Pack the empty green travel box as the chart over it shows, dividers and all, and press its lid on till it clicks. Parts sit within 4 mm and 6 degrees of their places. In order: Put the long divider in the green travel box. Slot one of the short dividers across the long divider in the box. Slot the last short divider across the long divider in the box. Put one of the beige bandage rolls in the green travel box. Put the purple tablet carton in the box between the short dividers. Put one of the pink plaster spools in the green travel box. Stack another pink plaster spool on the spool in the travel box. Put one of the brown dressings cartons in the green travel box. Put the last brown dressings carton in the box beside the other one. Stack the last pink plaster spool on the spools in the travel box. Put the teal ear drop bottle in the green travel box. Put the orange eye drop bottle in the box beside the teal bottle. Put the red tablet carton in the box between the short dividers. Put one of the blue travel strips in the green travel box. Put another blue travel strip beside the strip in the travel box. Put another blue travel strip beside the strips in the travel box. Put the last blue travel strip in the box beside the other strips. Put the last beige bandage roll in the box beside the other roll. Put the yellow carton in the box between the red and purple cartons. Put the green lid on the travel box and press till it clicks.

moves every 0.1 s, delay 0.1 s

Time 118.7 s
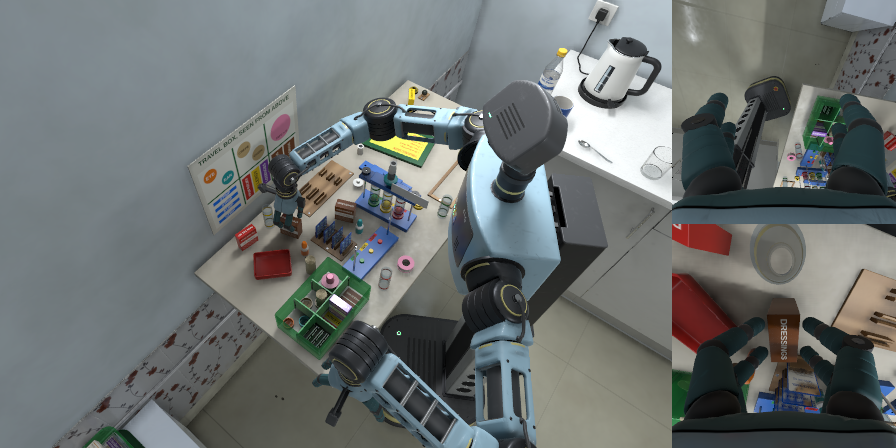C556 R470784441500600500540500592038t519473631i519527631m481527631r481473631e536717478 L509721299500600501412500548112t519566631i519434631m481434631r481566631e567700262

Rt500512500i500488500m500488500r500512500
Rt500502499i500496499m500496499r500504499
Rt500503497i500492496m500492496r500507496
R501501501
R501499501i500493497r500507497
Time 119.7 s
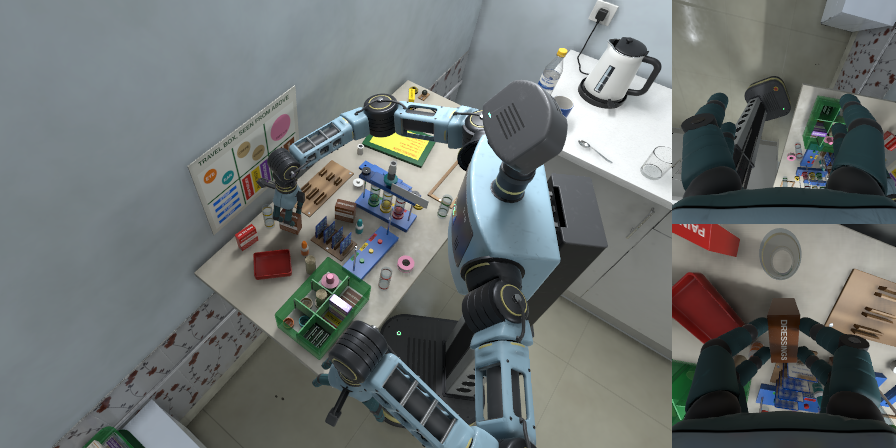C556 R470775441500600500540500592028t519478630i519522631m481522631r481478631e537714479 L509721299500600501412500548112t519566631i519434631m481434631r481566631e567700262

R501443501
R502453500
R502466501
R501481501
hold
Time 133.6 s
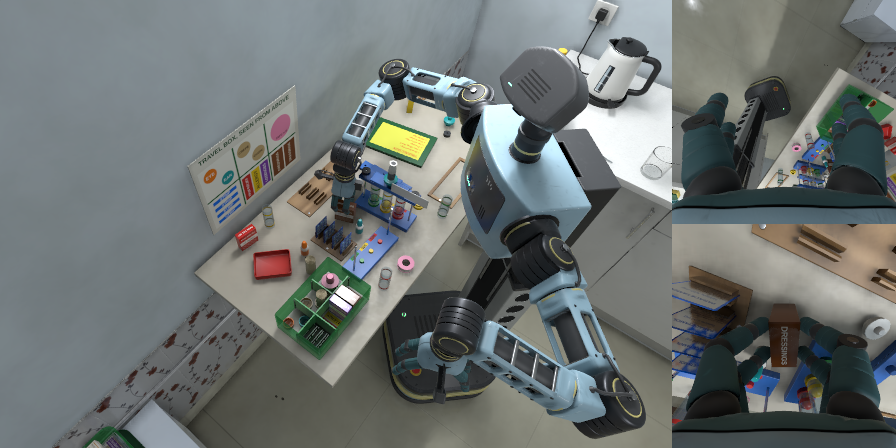C556 R511784456500600500530500595028t519479632i519523632m481522632r481478632e551716521 L548721308500600501403500526112t519566631i519434631m481434631r481566631e613700286

hold
Ri500493497
Rm500494498
R501497501
R501488501
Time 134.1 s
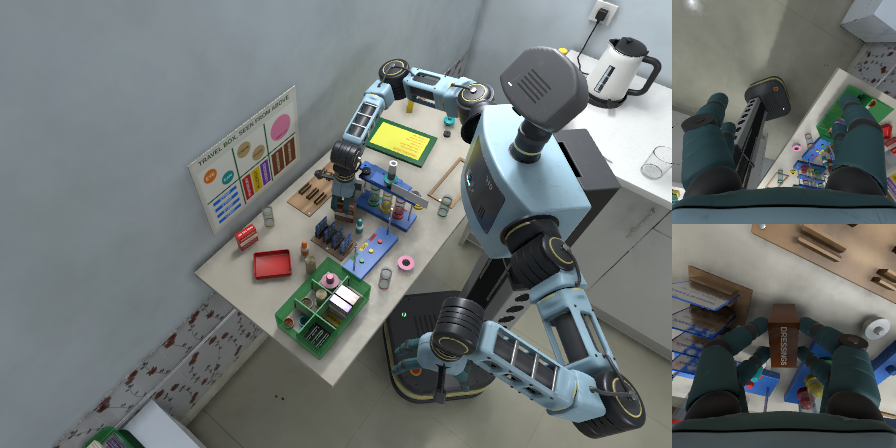C556 R511784456500600500530500595028t519478631i519522631m481521631r481478631e551716521 L548721308500600501403500526112t519566631i519434631m481434631r481566631e613700286

R501475500501499500500
R501457499501497500500
R501443496500494500500
R501435490500485500500
R500436483500476500500
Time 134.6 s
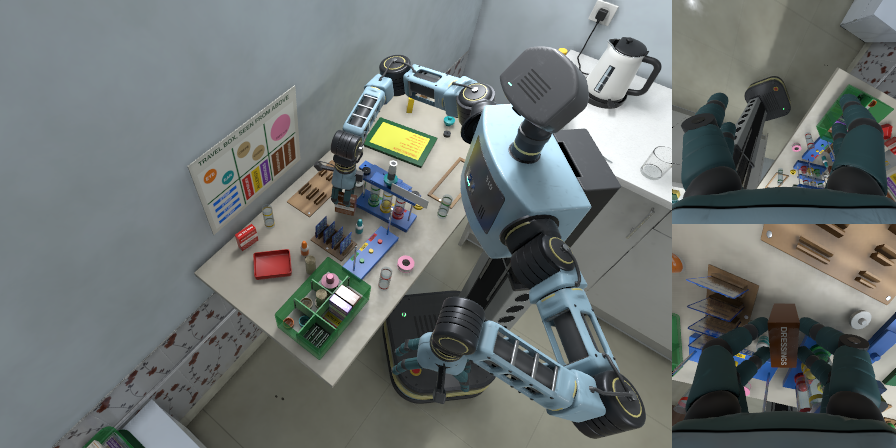C556 R511771456500600500527500596028t519478631i519522631m481522631r481478631e550712521 L548721308500600501403500526112t519566631i519434631m481434631r481566631e613700286

R499447475500466500500e479482479
R498461470500460499500e477486474
R498475467500456499500e478490473
R498485466500454500500e479495470
R498491466500454500500e481497470
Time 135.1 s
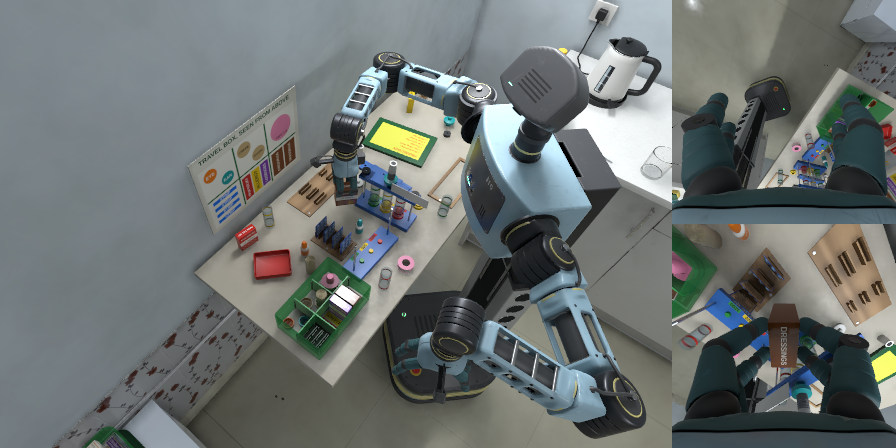C556 R510750445500600500478500597028t519478631i519522631m481522631r481478631e542705513 L548721308500600501403500526112t519566631i519434631m481434631r481566631e613699286

R498493465500454500500e482496468
R497493464499455500500
R496491462499455500500
R495489458499456500500
R495488454500457500500
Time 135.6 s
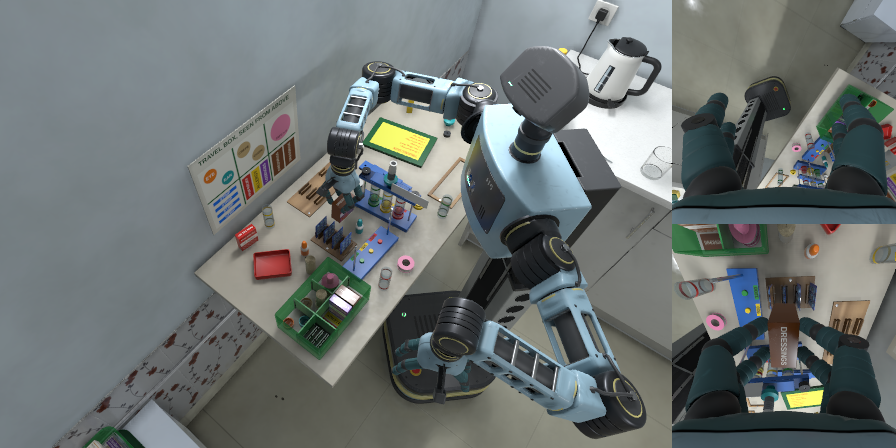C556 R507746429500600500420500560028t519478631i519522631m481522631r481478631e533703499 L548721308500600501403500526112t519566631i519434631m481434631r481566631e613699286

R499491451500457500500
R505495450499456500500
R512501452499455501500
R517505454499455501500
R522511457499455501500
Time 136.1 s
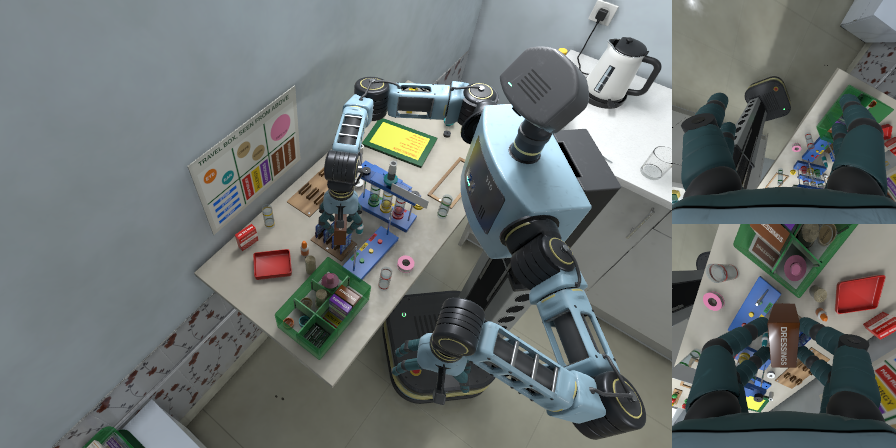C556 R507743407501600501400501497028t519478631i519522631m481522631r481478631e528701479 L548721308500600501403500526112t519566631i519434631m481434631r481566631e613699286

R524515458499455500500
R524522460499456500500
R523528464500459500500
R518532473499469500500
R512533484499481500500
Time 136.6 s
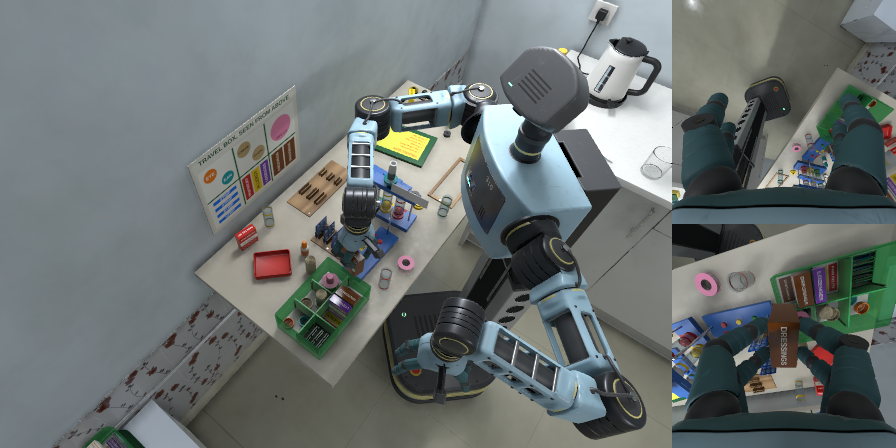C556 R516751388500600501424501435028t519478631i519522631m481522631r481478631e528703463 L548721308500600501403500526112t519566631i519434631m481434631r481566631e613699286

R506526494499491500500
R503517499
R501508501
R501504501
hold
